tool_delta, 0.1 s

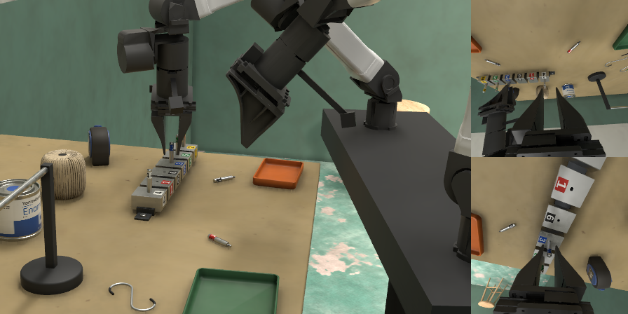R -100 400 1217, -1 98 17, -100 0 -7, 22. L 35 316 1025, -63 77 8, -12 0 -99, 24. Camera 461, 1 32 95, 100 -4 0

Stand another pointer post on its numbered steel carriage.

R500500500500500501500
